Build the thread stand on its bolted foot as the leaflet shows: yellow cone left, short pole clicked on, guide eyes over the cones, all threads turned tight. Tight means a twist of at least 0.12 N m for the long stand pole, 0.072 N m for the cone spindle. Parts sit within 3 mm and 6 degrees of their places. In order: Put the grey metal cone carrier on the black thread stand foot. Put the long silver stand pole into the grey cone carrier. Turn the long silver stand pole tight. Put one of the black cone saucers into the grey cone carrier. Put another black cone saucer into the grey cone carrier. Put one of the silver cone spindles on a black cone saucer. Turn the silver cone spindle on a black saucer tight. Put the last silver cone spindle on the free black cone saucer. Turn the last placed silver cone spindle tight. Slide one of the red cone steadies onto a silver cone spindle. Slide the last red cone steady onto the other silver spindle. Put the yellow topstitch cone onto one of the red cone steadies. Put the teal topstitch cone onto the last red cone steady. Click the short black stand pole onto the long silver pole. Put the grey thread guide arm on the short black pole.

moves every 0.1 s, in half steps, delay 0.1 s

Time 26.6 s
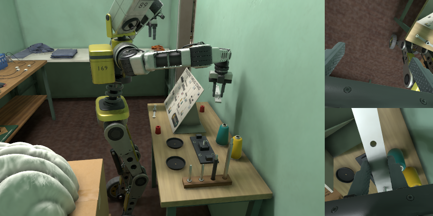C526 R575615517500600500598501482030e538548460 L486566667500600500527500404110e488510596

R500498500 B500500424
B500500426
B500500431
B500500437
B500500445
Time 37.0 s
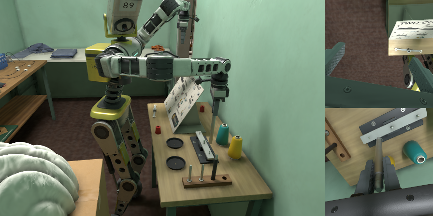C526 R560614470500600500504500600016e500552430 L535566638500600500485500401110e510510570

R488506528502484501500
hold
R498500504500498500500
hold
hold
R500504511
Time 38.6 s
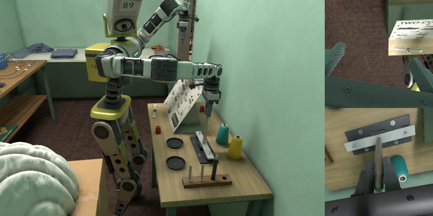C526 R556623481500600500490500600016e504555433 L535566638500600500485500401110e510510570

R501506498500544500500
R501506498500590500500
R501506498500608500500e501492503
R500506500500608500500
R500506500500608500500
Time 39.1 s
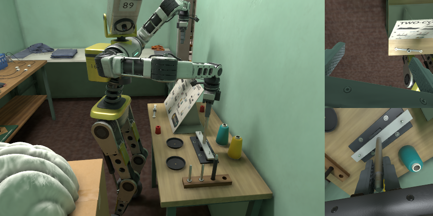C526 R556623481500600500542500591016e504554434 L535566638500600500485500401110e510510570

R501506498500608500500
R501506498500608500500e501494503
R501506498500608500500
R500506500500608500500
R500506500500610500500e502490505
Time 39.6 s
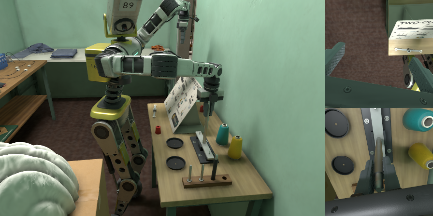C526 R556623481500600500599500513016e504552434 L535566638500600500485500401110e510510570

R501506498500610500500
R500506500500608500500
R500506500500608500500
R500506500500608500500e500490504
R500506500500608500500
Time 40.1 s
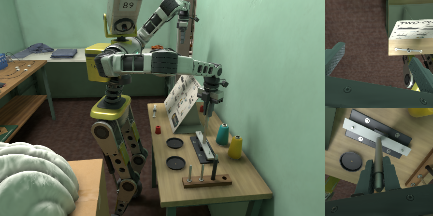C526 R556623481500600500563500422016e504550435 L535566638500600500485500401110e510510570

R500506500500608500500
R501506498500608500500
R500506500500608500500e501486507
R500506500500608500500
R500506500500608500500
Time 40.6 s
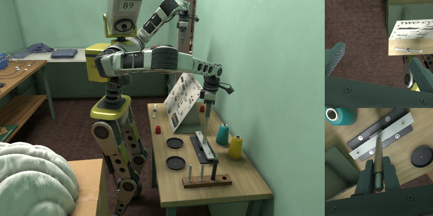C526 R556623481500600500468500405016e504546436 L535566638500600500485500401110e510510570

R500506500500608500500
R500506500500608500500
R500506500500610500500e500484509
R500506500500610500500
R500506500500608500500
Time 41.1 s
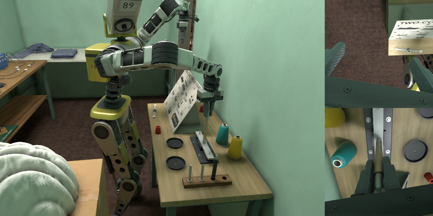C526 R556623481500600500403500478016e504543438 L535566638500600500485500401110e510510570

R500506500500600500511
R500506500500564500500
hold
hold
R500498500500492500500
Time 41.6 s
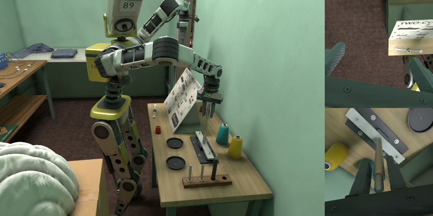C526 R556624481500600500411500545027e504540440 L536566638500600500485500401110e510510570

R501500498500456500500
R501500498500416500500
R500500500500396500500
R500500500500394500500e501512494
R500500500500394500500
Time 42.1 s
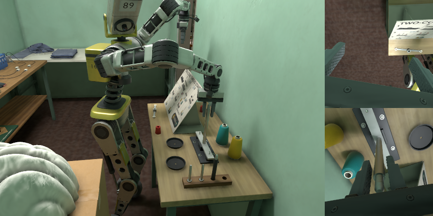C526 R556624481500600500400500493027e504543438 L535566638500600500485500401110e510510570

R500500500500394500500
R500500500500394500500
R500502500500394500500
R500500500500392500500e500510496
R500500500500392500500
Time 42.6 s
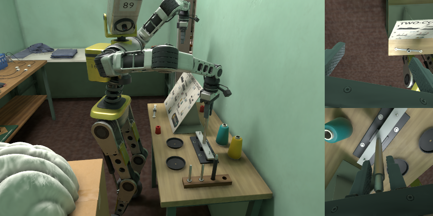C526 R556624481500600500452500412027e504547436 L535566638500600500485500401110e510510570

R500500500500394500500
R500500500500394500500
R500500500500394500500e499504497
R500502500500394500500
R500500500500394500500
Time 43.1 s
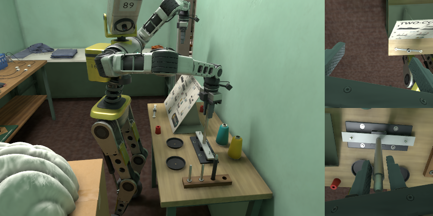C526 R556624481500600500549500413027e504549435 L535566638500600500485500401110e510510570

R500500500500394500500
R500500500500392500500
R500500500500392500500
R500500500500394500500e500500500
R500500500500394500500
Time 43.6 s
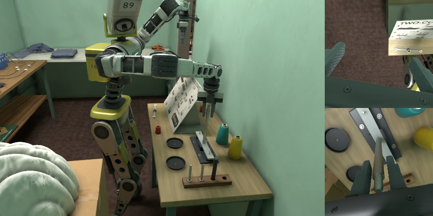C526 R556624481500600500600500496027e504552434 L535566638500600500485500401110e510510570

R500500500500394500500
R500500500500394500500
R500502500500394500500
R500500500499394502500
R500500500499394502500
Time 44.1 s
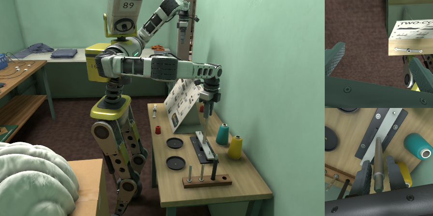C526 R556624481500600500557499582027e504554433 L535566638500600500485500401110e510510570

R500500500500392500500e500500500
R500500500500392500500
R500500500500400500500
R500502500500438500500
hold
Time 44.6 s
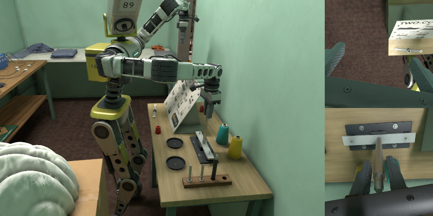C526 R556624481500600500462500593027e504555433 L535566638500600500485500401110e510510570

hold
R500500500500500500474
hold
hold
hold
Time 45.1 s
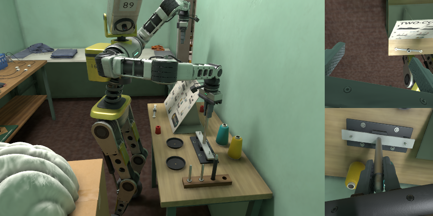C526 R556624481500600500453500588015e504556433 L535566638500600500485500401110e510510570

hold
hold
R500500500500546500500
R500500500500590500500
R500500500500606500500e499488502
R500500500500606500500
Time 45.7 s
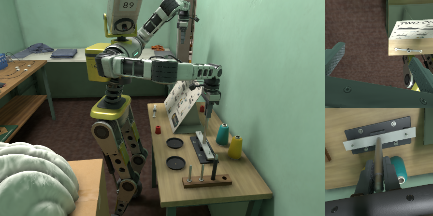C526 R556624481500600500495500600016e504556433 L535566638500600500485500401110e510510570

R500500500500606500500
R500500500500606500500
R500500500500606500500
R500500500500606500500
R500500500500608500500e502488505
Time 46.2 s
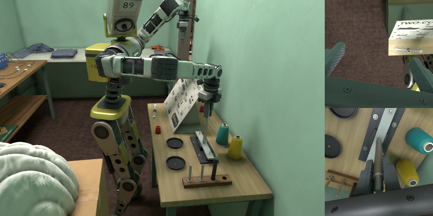C526 R556624481500600500582500558016e504554434 L535566638500600500485500401110e510510570

R500500500500608500500
R500500500500606500500
R500500500500606500500
R500500500500606500500
R500500500500606500500e500486504
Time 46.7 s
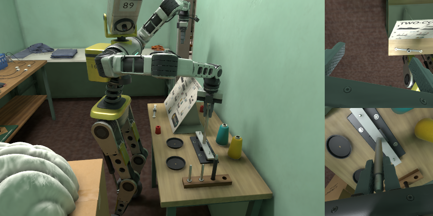C526 R556624481500600500592500461016e504552434 L535566638500600500485500401110e510510570

R500500500500606500500
R502500501500608500500
R500500500500608500500
R500500500500606500500
R502500501500606500500e501486507
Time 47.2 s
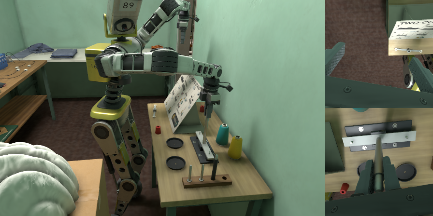C526 R556624481500600500516500401016e504549435 L535566638500600500485500401110e510510570

R500500500500606500500
R501500498500606500500
R501500498500608500500
R500500500500608500500
R500500500500606500500e500482509
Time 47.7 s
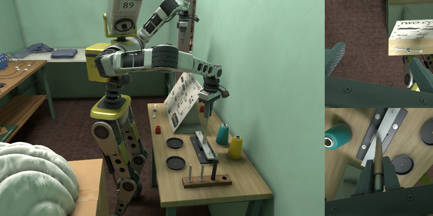C526 R556624481500600500425500434016e504546437 L535566638500600500485500401110e510510570

R501500498500606500500
R501500498500606500500
R501500498500606500500
R500500500500600500511
R500500500500562500500
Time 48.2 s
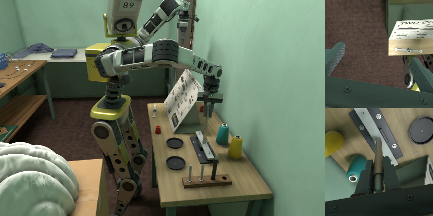C526 R556624481500600500404500527016e504542439 L535566638500600500485500401110e510510570

R500500500500522500500
R500500500
R500500500500492500500
R500500500500454500500
R500500500500414500500
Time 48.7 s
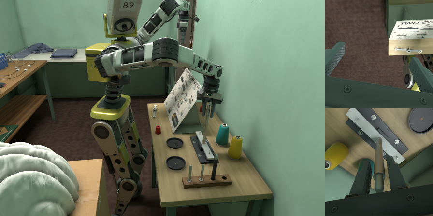C526 R556624481500600500408500539027e504541439 L535566638500600500485500401110e510510570

R500500500500398500500e499510493
R500500500500394500500
R500500500500392500500
R500500500500394500500
R500500500500394500500
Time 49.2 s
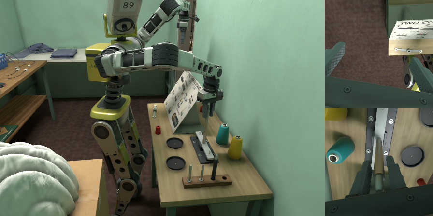C526 R556624481500600500416500446027e504545437 L535566638500600500485500401110e510510570

R500500500500394500500
R500500500500394500500e499504497
R500500500500394500500
R500500500500392500500
R500502500500392500500
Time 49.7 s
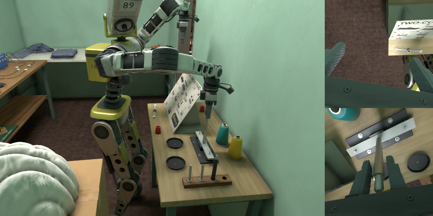C526 R556624481500600500501500400027e504547436 L535566638500600500485500401110e510510570

R500500500500394500500
R500500500500394500500
R500500500500394500500
R500500500500394500500e499504497
R500500500500394500500
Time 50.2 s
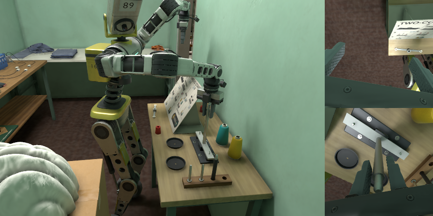C526 R556624481500600500585500448027e504551435 L535566638500600500485500401110e510510570

R500500500500394500500
R500500500500394500500
R500500500500392500500
R500502500500392500500e500502500
R500500500500394500500
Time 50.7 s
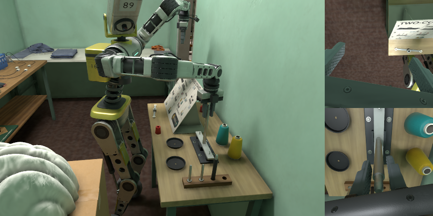C526 R556624481500600500589500545027e504553434 L535566638500600500485500401110e510510570

R500498500500394500500
R500500500499394502500
R500500500499394502500
R500500500500394500500
R500500500500394500500e497500497
